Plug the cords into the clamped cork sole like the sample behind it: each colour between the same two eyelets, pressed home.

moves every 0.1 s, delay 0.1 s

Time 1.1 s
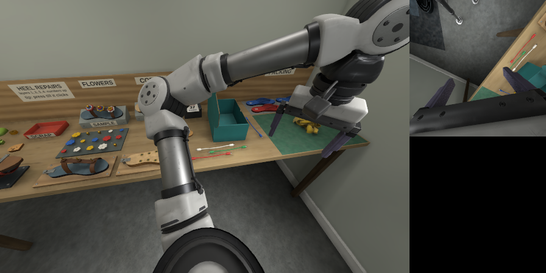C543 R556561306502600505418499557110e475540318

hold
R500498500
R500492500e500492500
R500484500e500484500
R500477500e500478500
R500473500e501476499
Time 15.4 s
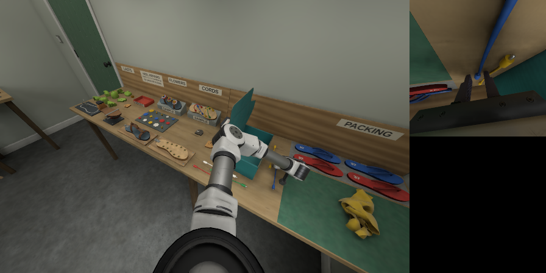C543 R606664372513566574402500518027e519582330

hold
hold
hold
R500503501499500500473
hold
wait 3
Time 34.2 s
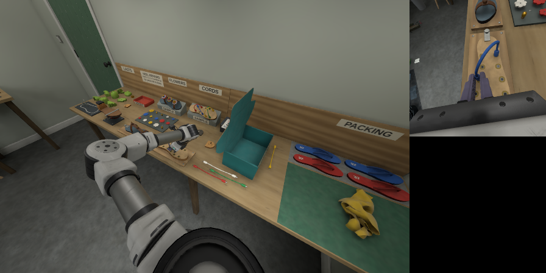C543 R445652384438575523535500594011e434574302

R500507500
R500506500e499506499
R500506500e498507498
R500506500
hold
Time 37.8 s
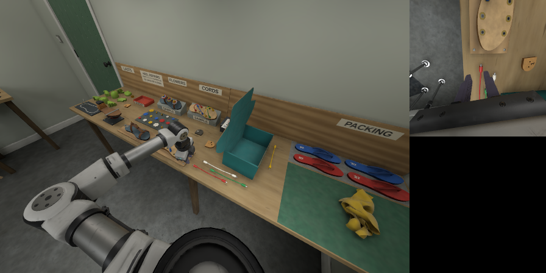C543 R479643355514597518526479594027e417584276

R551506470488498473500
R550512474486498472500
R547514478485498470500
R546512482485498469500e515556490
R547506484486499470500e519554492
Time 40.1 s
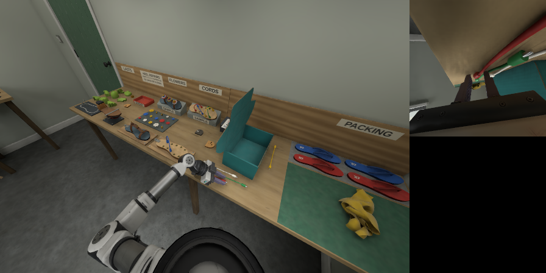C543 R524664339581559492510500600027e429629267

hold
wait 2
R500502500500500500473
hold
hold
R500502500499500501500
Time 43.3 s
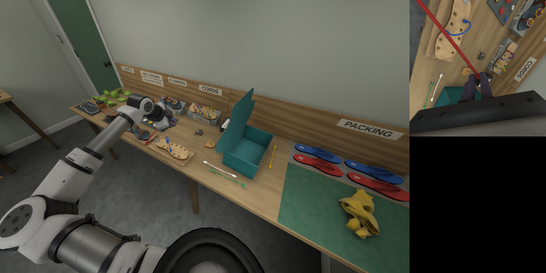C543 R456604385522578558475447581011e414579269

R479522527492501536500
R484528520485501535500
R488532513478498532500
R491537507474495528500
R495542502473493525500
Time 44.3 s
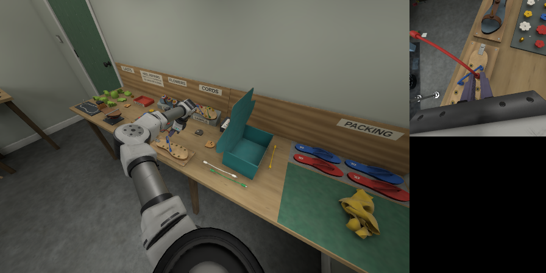C543 R445640399443582503501498600011e449571315

R500521499
R501510500
R501504500
hold
hold
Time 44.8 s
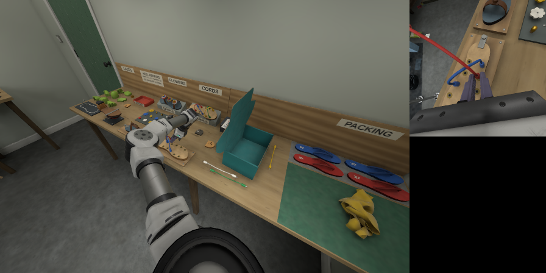C543 R445650399441581500501500600011e451577317

hold
hold
hold
R500502500
R501503500
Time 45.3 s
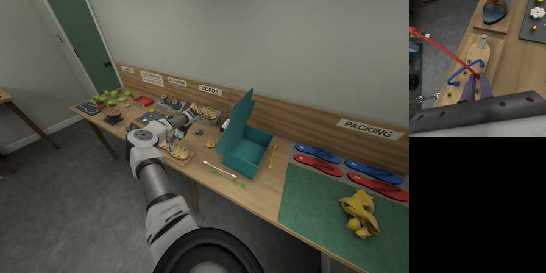C543 R445650399441581500501500600011e451577317

R501505500
R501505500
R500506500
R500505500
R499505500
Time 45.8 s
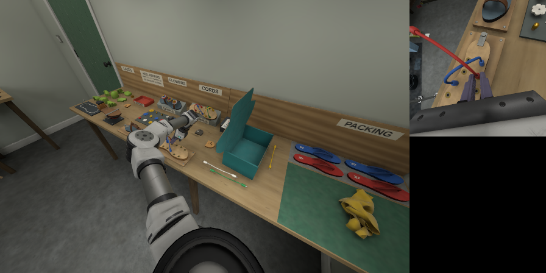C543 R445653399441581500501500600011e451578317

R500506500
hold
hold
hold
R499506499
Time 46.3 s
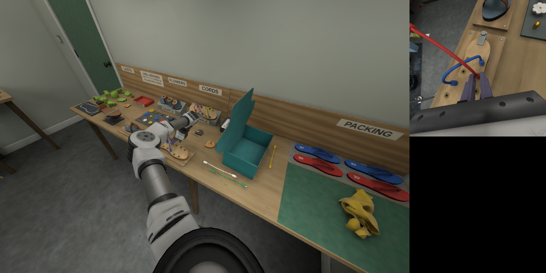C543 R445654399441581500501500600011e452579318

R499509499
R499511499
R499512499
hold
R500509499
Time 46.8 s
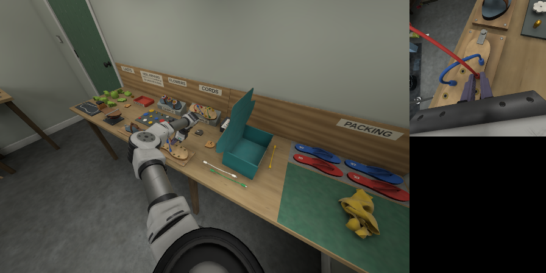C543 R445655399440580501501500600011e452579318

R500506499
R499502499
R499501499
hold
hold
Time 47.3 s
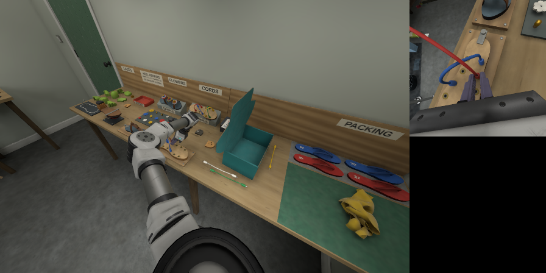C543 R445655399441581501501500600011e451579317

hold
hold
hold
hold
hold
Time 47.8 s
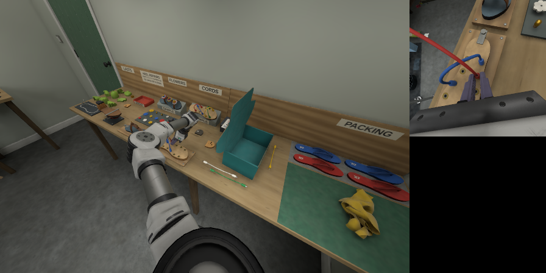C543 R445655399441581501501500600011e451579318

hold
hold
R500501499499500500510
R500501499499500500508
hold
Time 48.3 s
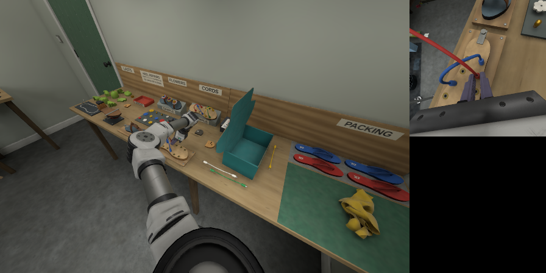C543 R445655399441581501501500600011e451579318

R499501499500499500500
R500499500
R504493500
R508485500500501500500
R511475500497506501500
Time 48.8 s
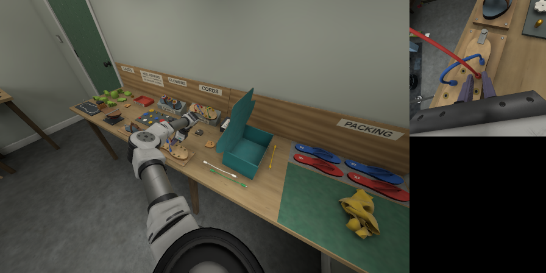C543 R445654398441581500501500600019e452579318

R511468499493513502500e498482498
R508466499490519504500
R504469499489521504500
R501474499491516504500
R500480500495508502500
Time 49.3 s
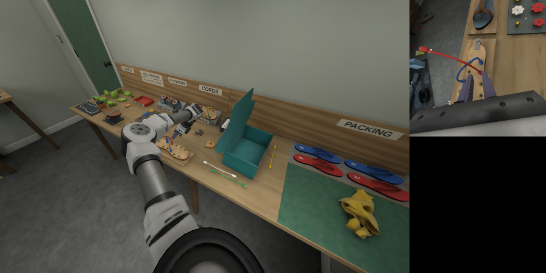C543 R450639398438578505524513596019e450569316

R500490500
hold
R500500500
hold
R500500500
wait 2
R499492499500500500510
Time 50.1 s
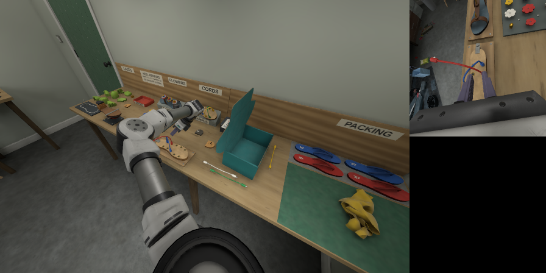C543 R450634398437578506531517594019e450565315

R498483497498502501500
R494479492491509505500
R491483487482517509500
R490491485474522512500
R491496486470524514500
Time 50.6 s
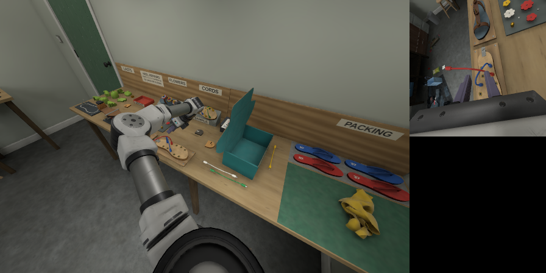C543 R447626394432573504543536583029e450560314

R491499487468523514500
R491499487467522513500
R491500487465521512500
R491500487464519512500
R491500487464517511500
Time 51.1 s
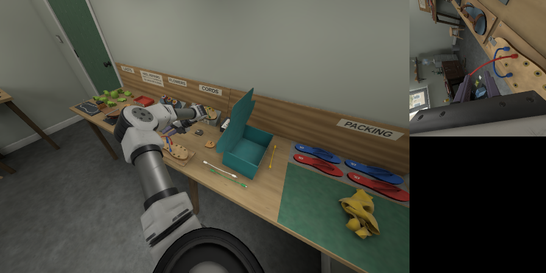C543 R442626387417556496553581526029e454556316

R491501488465516510500e508501505
R490502488469513508500e504502503
R490503489476509507500e502503502
R490503493486504504500
R492503496
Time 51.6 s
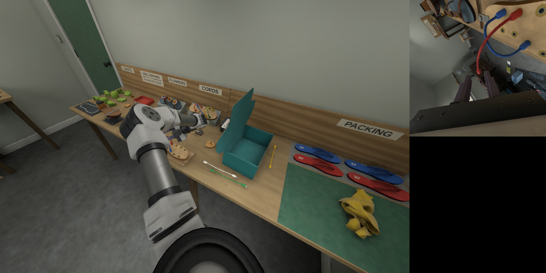C543 R438627381408539491540587470029e458556318

R495502498499500500500
hold
hold
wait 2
R491503497501501500500
R482506494501502500500
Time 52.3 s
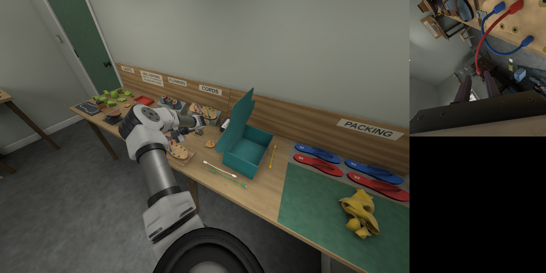C543 R436627381408538491539586468029e457557318

R474509493500503499500
R474509494500503499500
R480508495
R488505497
R495502499
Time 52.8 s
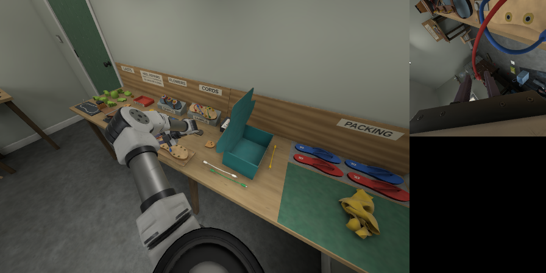C543 R425631377408539494539586467029e451556313

hold
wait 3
R500500500500500500470
hold
hold
hold
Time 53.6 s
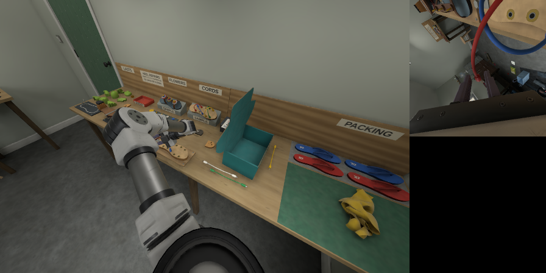C543 R424632377408539495539586467027e450556313

hold
hold
R501496501501500500500
R502490503501500499500
R505490508506500493500e493493492
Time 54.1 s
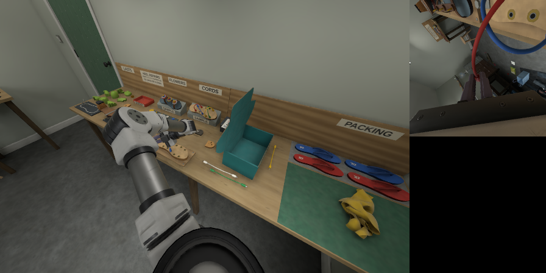C543 R424631377408539495539586467011e450556313

R508497516515501483500e478501484
R509506518523501475500e466504474
R507512516527501470500e461503466
R506515512528502469500e459504459
R505518510528502468500
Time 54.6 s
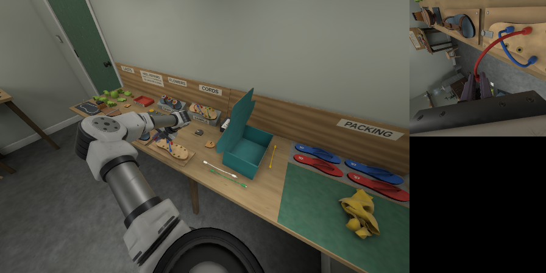C543 R427632385428568514568573494011e439555303

R505519510529503468500
R504519510529503468500
R505519510529503469500
R506518511529503470500
R507519512525503475500e480554462
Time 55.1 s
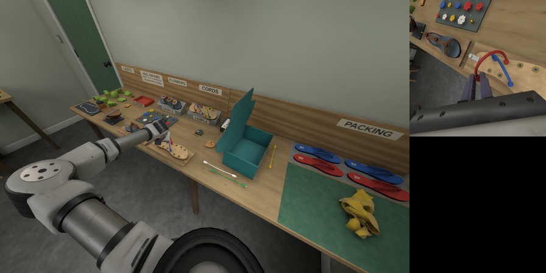C543 R429641390471578555596524516011e419566279

R507521513516502483500e492547481
R507520511508501492500
R504515505504500497500
R501509501
hold
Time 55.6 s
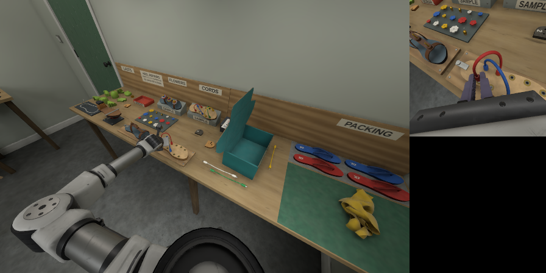C543 R432650394488569572599500517011e414586269

hold
hold
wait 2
R499503500
R499506500
R499507500
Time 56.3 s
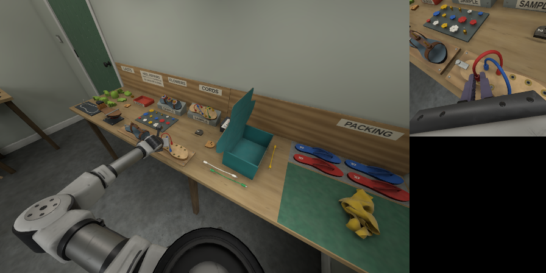C543 R431651395488569572599500517011e414587269

R500506500
R500505500
R500505500
R500506500
R500507500
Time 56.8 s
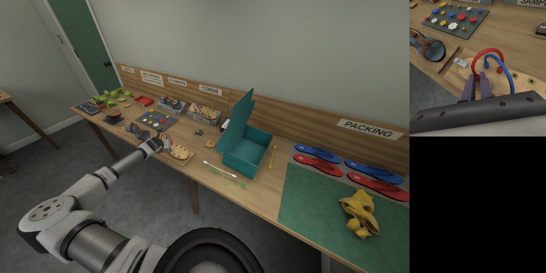C543 R431653395488569572599500517011e415589269

hold
hold
hold
R500505499
hold
R500507500
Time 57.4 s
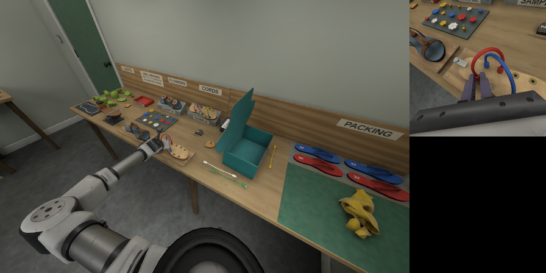C543 R431654395488568572599500517011e415590269

R499510500
R499512500
R499513500498500500500
R500513500
hold
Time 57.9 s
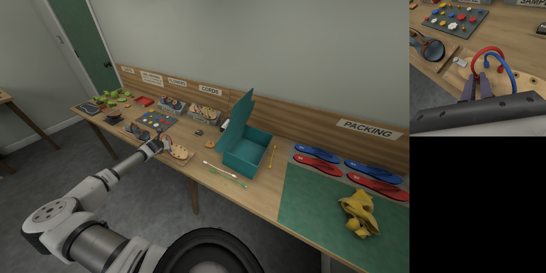C543 R431655395488567573599500516011e415591270

R499508500
R499505500
R499504500
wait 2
R500500500500500500500
hold
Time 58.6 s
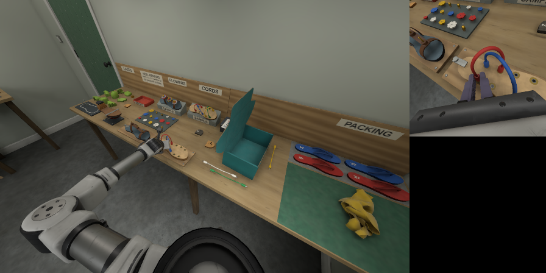C543 R431655395488568572599500516011e415590270

hold
hold
R500500500500500500510
R500500500500500500506
hold
hold
